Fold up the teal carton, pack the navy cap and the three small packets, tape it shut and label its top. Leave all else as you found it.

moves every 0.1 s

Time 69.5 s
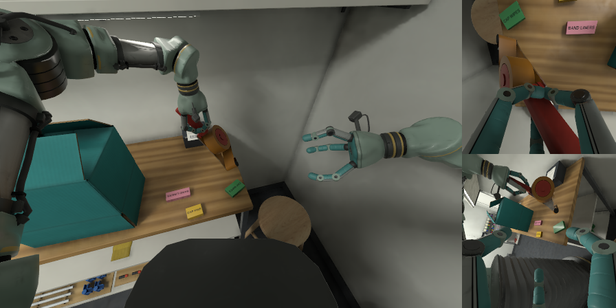C546 R556582327413542525540591488099t500443647i550529646m450529647e642559251 L474592370505599510428511431013t500512641i507506637m485484646e424518313 E500545

L553494516523520491500t501479487m530534465
L555484509521522495500e518497503
R498498498 L553473501519524500500e526487500
L550460492515526507500t501480487
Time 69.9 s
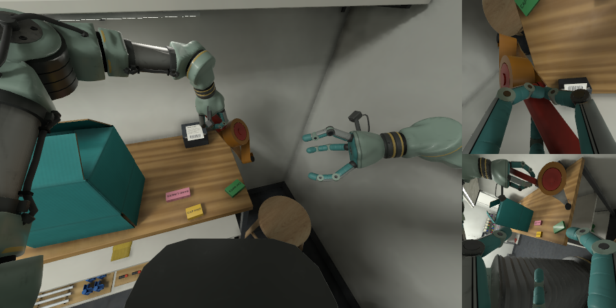C546 R556582327413542525540591488099t500443647i550529646m450529647e642559250 L491589375516594529416528453013t500512642i507506637m485485646e428517313 E500545

L547450484512528512500
L546443479510528516500
L544439476509528518500
R498498499 L542437476509529519500
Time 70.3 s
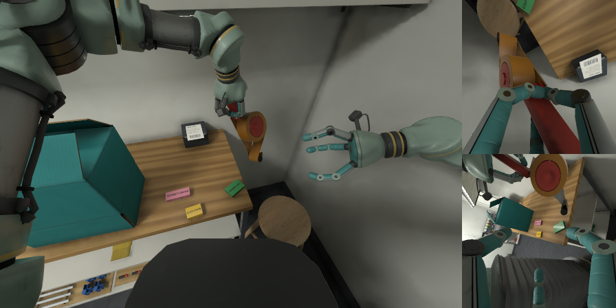C546 R556582327413542525540591488099t500443647i550529646m450529647e642559251 L506573370511592537403518484013t500513642i507507637m486484646e441506309 E500545

L538435476510529519500
L534432477510529519500
L530429477511529518500t501479487m529535464
L527426478511529517500
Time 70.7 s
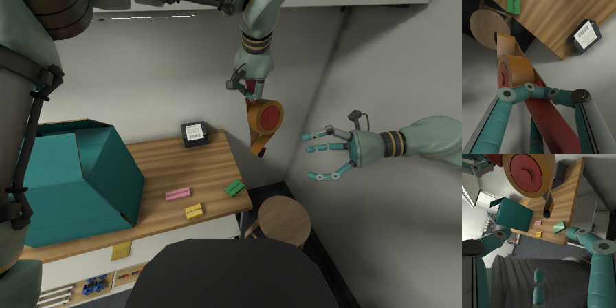C546 R556581327413542525540591488099t500443647i550529646m450529647e642559251 L517552363504590544401497516013t500513642i507507637m486485646e454494300 E500545

L523424479511529517500t501480487
L520425480511529516500t501480487i479499487m529536463
R498498499 L518429481510527515500
L514442484508522512500t501479487m529537463
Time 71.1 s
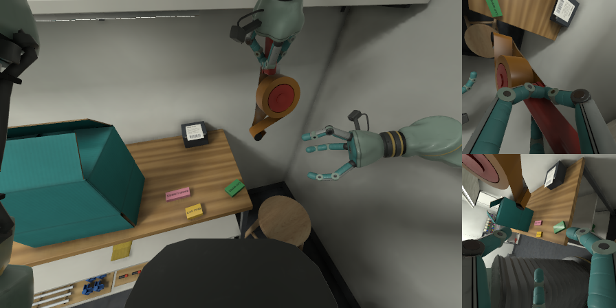C546 R555581327413542525540591488099t500443647i550529646m450529647e641559251 L524530358504584554413476544013t500513642i507507637m485485646e461486290 E500545

L510457488506516509500
L505474493504510505500
Lt501480488m529537463
L499494498501502501500t501480488i478498487
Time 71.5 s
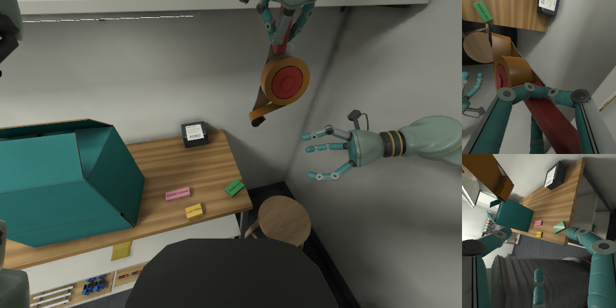C546 R555581328413542525540591488099t500443647i550529646m450529647e641559252 L527519356505582557423467554013t500513642i507507637m485485646e464483286 E500545

hold
Lt501479487i478498486
hold
R499499498
Lt501479487i477498485m529537462
Lt501480487
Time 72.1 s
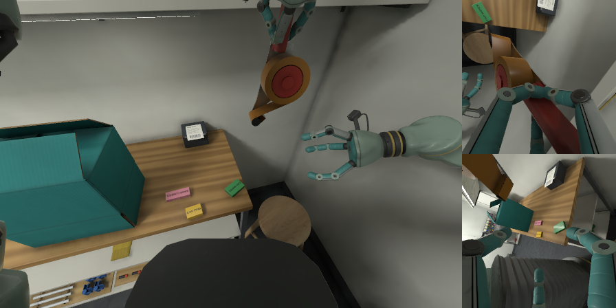C546 R555581327413542525540591488099t500443647i550529646m450529647e641559251 L527519356505582558423466554013t500513642i507507637m485485646e464483285 E500545

R499499498 L498498497t501480488
hold
hold
L498497498
hold
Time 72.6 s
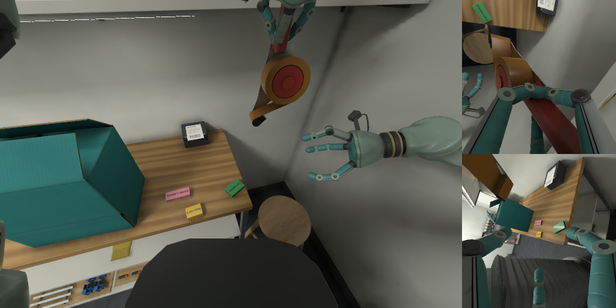C546 R555582327413542525540591488099t500443647i550529646m450529647e642559251 L527519355505582558423466554013t500513642i507507637m485486646e464482285 E500545

hold
L498498498
Lt501480488i476498484m529537462 B499502500
Lt501480488 B495509499
L497497497500500500500t501480488 B490519498
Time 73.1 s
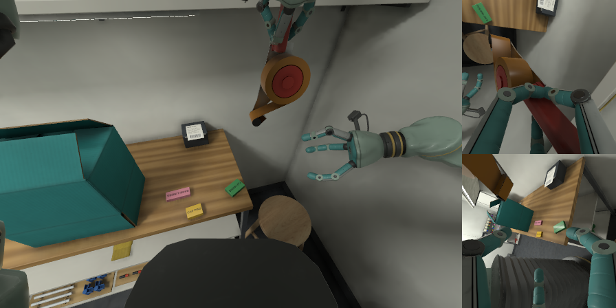C546 R555582327413542525540591488099t500443647i550529646m450529647e640559251 L527519355505582557423466554013t500513642i507507637m484486646e462482285 E500545

Lt501481489i476498483 B486530498
Lt501482490 B481539498
Lt501481490i478499486m530536463 B477547497
Lt501480489 B474553497
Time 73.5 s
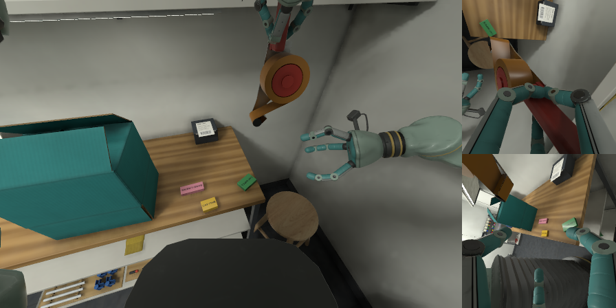C546 R554582327413542525540591488099t500443647i550529646m450529647e638559249 L526519355504582558423466554013t500513642i507507637m484486646e459482283 E500545

L500499498t501479488 B472557497
Lt501480488 B471559496
B471560496
B471559496
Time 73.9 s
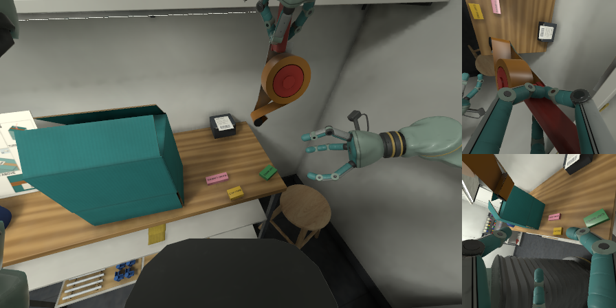C546 R555582327413542525540591488099t500443647i550529646m450529647e638559250 L527519355504582558423466554014t500513643i507507637m484486646e461482284 E500545

B472556497
B475551497
Lt501480488i477498484m530536462 B478545497
Lt501480488 B482537497
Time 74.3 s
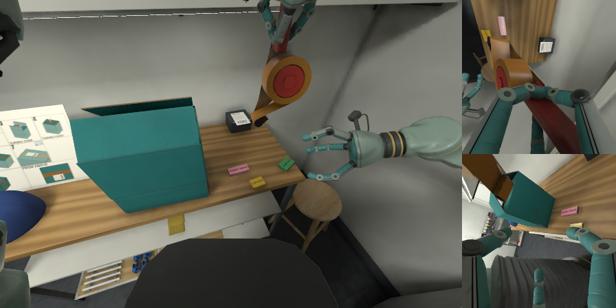C546 R556581328413542525540591488099t500443647i550529646m450529647e643559252 L527519356505582558423466554014t500513643i507507637m484486646e466483286 E500545

B486528498
Lt501481488 B491518499
Lt501481489 B496508500
hold
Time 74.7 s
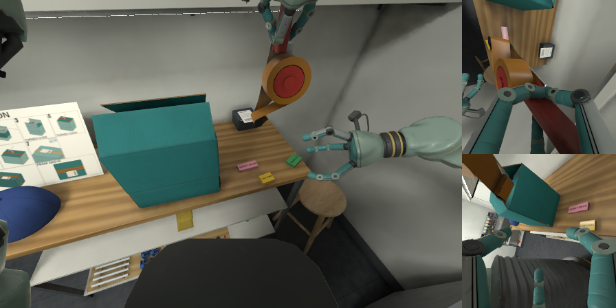C545 R556581328413542525540591488099t500443647i550529646m450529647e643560252 L527519356505582558423466554013t500513642i507507637m484486646e466483286 E500545

hold
hold
hold
Lt501481490
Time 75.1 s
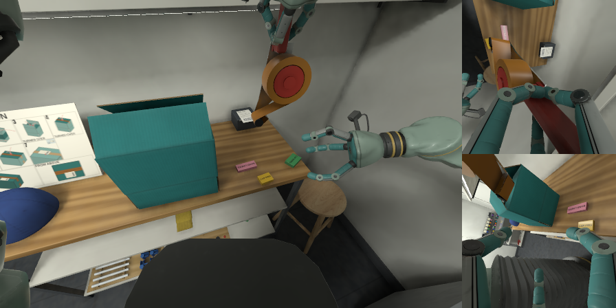C546 R555582327413542525540591488099t500443647i550529646m450529647e641559251 L527519355504582557423466554014t500513643i507507637m484486646e463482285 E500545

Lt501481489
hold
Lt501480489i476498483
Lt501481489
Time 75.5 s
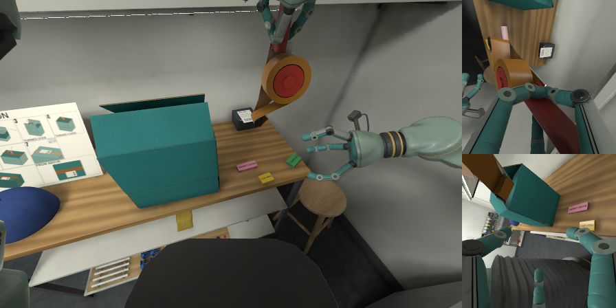C546 R555581327413542525540591488099t500443647i550529646m450529647e642559251 L527519355505582558423466554014t500513643i507507637m484486646e464483285 E500545

hold
hold
Lt501481489
hold
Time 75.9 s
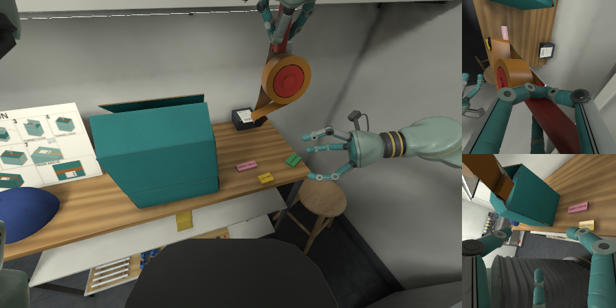C546 R555582327413542525540591488099t500443647i550529646m450529647e641559251 L527519355504582558423466554014t500513643i507507637m484486646e464482285 E500545

R496497499
R489495499 L498498499
R476490499500501501500 L497498500
R459483500499501501500 L495498501501500499500t501481489i475498482
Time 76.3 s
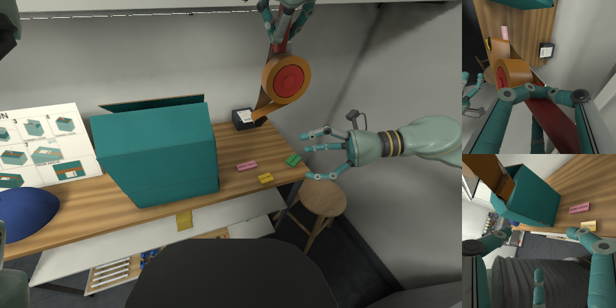C546 R553581327413542525540591488099t500443647i550529646m450529647e641560253 L527519356504582558423466554014t500513643i507507637m484486646e464483285 E500545

R443477500499502501500 L493497503t501481489
R432472500499502502500 L492497505502500499500t501481489
R427469500499502502500 L490497507502500500500t501481490
R425468500499502502500 L489498508503500500500t501481490
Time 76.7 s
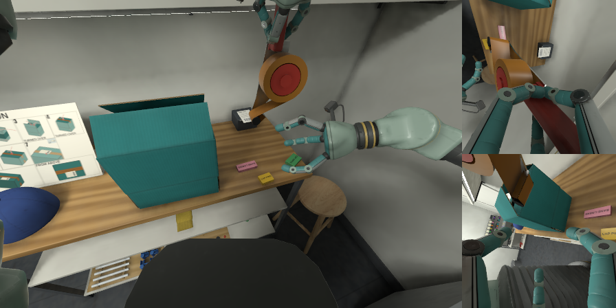C546 R534574328413541526538591486099t500443647i550529646m450529647e637560266 L525519358505581559423465554014t500513643i507507637m484486646e462483286 E500545

R424468500499502502500e466482562 L488497509t501481490
R423468501499502502500 L487497510503500499500t501481490
R423468502500502502500 L486496510t501481489i475498481
R423468505501501502500 L485497510t501481489
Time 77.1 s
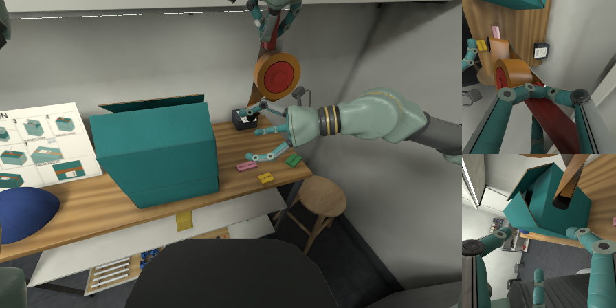C546 R514565329412540527537592484099t500443647i550529646m450529647e625553286 L522519361505579561423464553014t500513643i507507637m484486646e460483287 E500545

R424468507 L485497510499500500500t501482490
R424468508502500502500 L485497510t501482490
R424469510503500502500e433480548 L485497509497499500500t501482490
R424470510e431478542 L484497508t501482490i474498481
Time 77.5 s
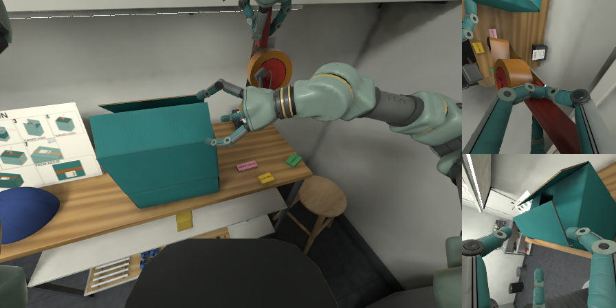C546 R488554333412538528535593486099t500443647i550529646m450529647e606547303 L518519365504580560423464553014t500513643i507507637m484486646e458484288 E500545

R424472511503500501500e429477536 L484498507497499500500t501482490
R424474512502500500500 L484497507t501482490
R423479514501500498500 L483498507498499500500t501482490
R423484516500499497500 L483498507t501482490i474498480
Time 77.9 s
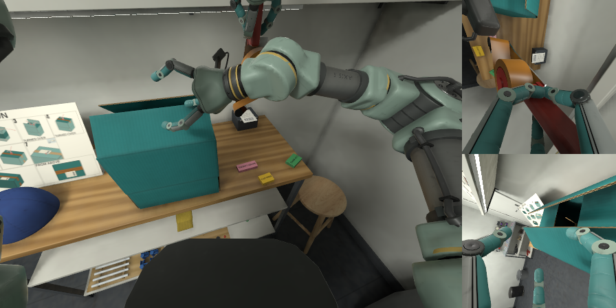C546 R464547338412537528535593488099t500443647i550529646m450529647e584539314 L513519368503581558423465553014t500513643i507507637m484486646e457485290 E500545

R422488518500499495500 L483498507t501482490
R422493520499499494500 L484498506t501482490
R423495521499499494500 L486498504500500499500t501482490
R425497520499499494500 L489498503t501482490m530537462
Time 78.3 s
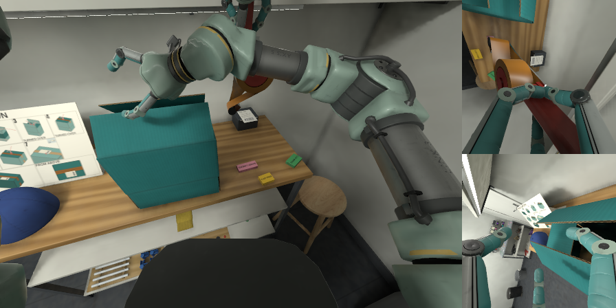C546 R440544345414543526541590487099t500443647i550529646m450529647e559534318 L509519370503582557422466553014t500513643i507507637m484486646e454485291 E500545

R434497518499499494500 L491498502t501482490
R449498513499499495500 L494498501t501483491i474497480
R467498509 Lt501483491
R483498504 Lt501483491
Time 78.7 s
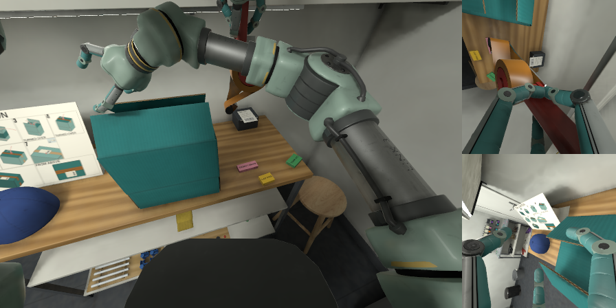C546 R423544350416548525546588486099t500443647i550529646m450529647e538531316 L506519372504582557422466553014t500513643i507507637m483487646e453486292 E500545

L501498498t501482491
Lt501482491
Lt501482490i473497479
Lt501482490
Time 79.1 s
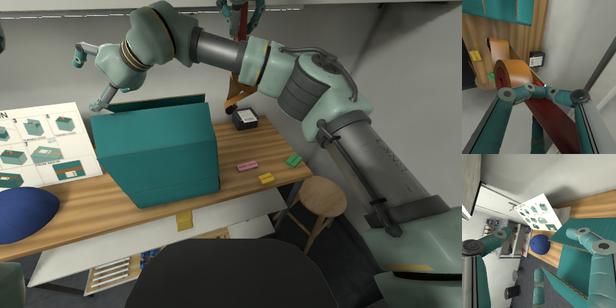C546 R421544351416548525546588486099t500443647i550529646m450529647e535531316 L506519372504582557422466553014t500513643i507507637m483487646e452486292 E500545

Lt501482490
Lt501483491
Lt501483491
R503498498 L502497497t501483491
Lt501482491
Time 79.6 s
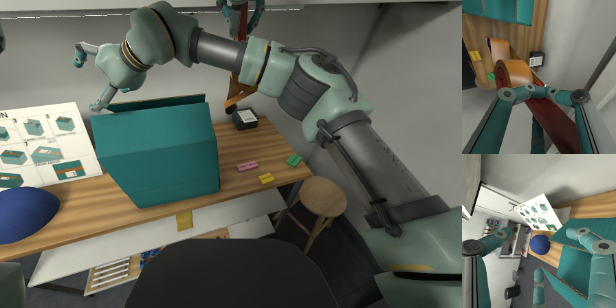C546 R421544351416548525546588486099t500443647i550529646m450529647e536531316 L506519372504582557422466553014t500513643i507507637m483487646e453486292 E500545

Lt501482491
Lt501483491
Lt501483491
Lt501482490
Lt501482490
R501499498 Lt501483490i473497478
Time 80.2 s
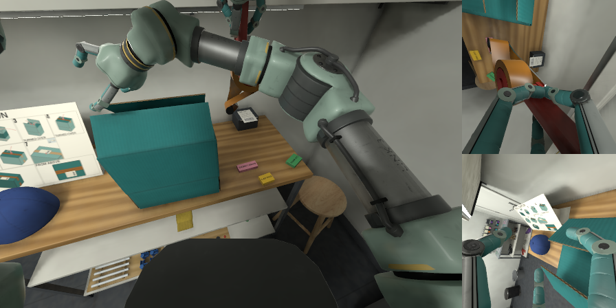C546 R421544351416548525546588486099t500443647i550529646m450529647e536531316 L507519371504582557422466553014t500513643i507507637m483487646e453486291 E500545

R502504496500501500500 L501498498t501483491
R504511494500502500500t500501500i499499500 Lt501484491
R505520492500506499500m501499500 Lt501482490i478502484m531533462
R504527492500509499500t500504500i497498500m503498500 Lt501482490i478499484m531535462
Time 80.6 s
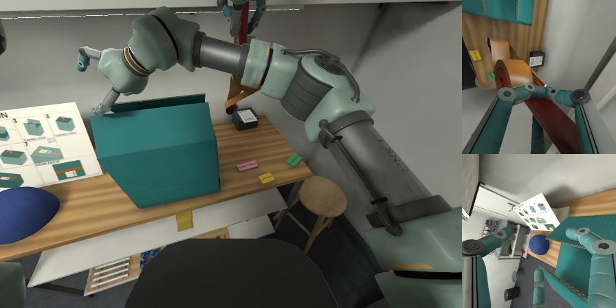C546 R422547350417549527546587485098t500443647i549528646m450529647e537532317 L507519372504582557422466553014t500514643i507507637m484487646e453486292 E500545

R503530493500512499500t500504500i494497500m505497500 Lt501482490
R501531494500515499500t500514499i482489498m518490498 Lt501483491
R499531496499516499500t500525496i469482493m532483493
R498530496499517499500t500533492i462479486m539480486 Lt501482490
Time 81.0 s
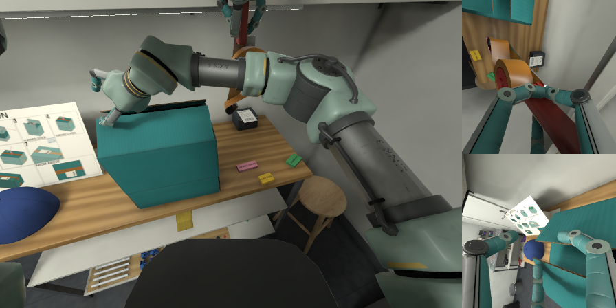C546 R422556349422550538545587479061t500459645i532517644m466517645e537533317 L507519372504582557422466553014t500514643i507507637m484487646e453486292 E500545

R498528498500515500500t500492501i512509502m490508502
R498526497500513500500t500480504i528519507m473518507e488508499 Lt501483490i477499484
R499523497500510500500i535523506m466523507
R499520496500507500500i523517500m474519501 Lt501482490
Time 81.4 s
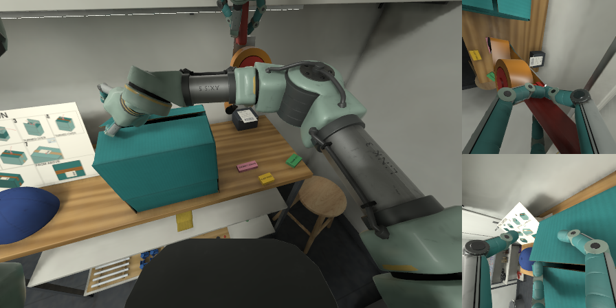C546 R422564349428549549541587472074t500452647i542521647m464518646e534534317 L507519372504582557422466553014t500514643i507507637m484487646e453486292 E500545

R500517496499505500500i515514498m478517499
R498517497i511513499m479519499
R497516498i510513499m478520499
Ri507516499m477521499
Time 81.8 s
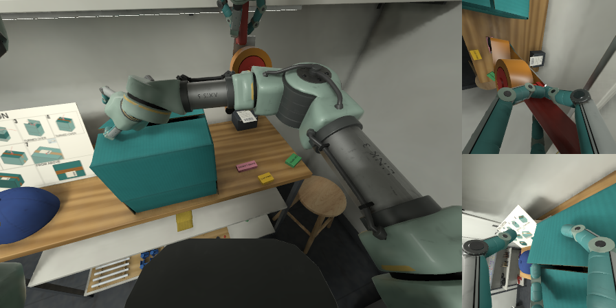C546 R422565350429548552539588472080t500451647i549520647m461516645e533535317 L507519372503582557422466553014t500514643i507507637m484487646e452486293 E500545

Ri505518499m478525499
Ri504519499m477527498
Ri503519499m476529498
Ri502519499m476530498
Ri502520499m476531497
R496513497i501520499m475532497 Lt501482490i476498483
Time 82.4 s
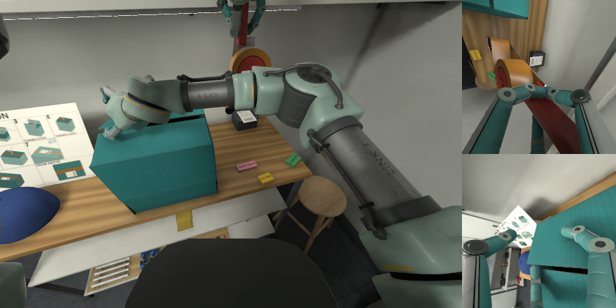C546 R422565350429548553539588473081t500451647i548521646m458516645e533535317 L507519372503582557422466553014t500514643i507507637m484487646e452486293 E500545

R496510497i502518499m475533496
R497505497i502519499m475534496
R499499497i501519499m476534496
R501491496i502518499m477532496
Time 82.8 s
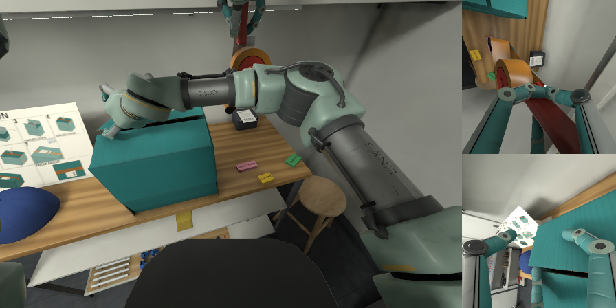C546 R423563350429548552539588472085t500451647i544527646m454523646e534534317 L506519372503582557422466553014t500514643i507507637m484487646e452486292 E500545

R502483494t500499500m480531495
R502475491499500498500i503512499m483527494
R501468489500497498500t500496500i505506499m483524493
R500466487501489499500i500494501m489517494
